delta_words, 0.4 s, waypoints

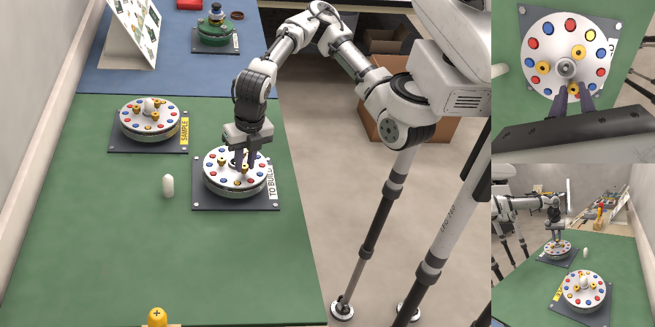R 61 775 894, 0 100 0, 91 0 42, 22. Base. Camera 1729, 5 65 76, 100 -8 0

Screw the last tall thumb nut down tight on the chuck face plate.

R left 1 down 1 away 1 cw 29 open 15 B500500500
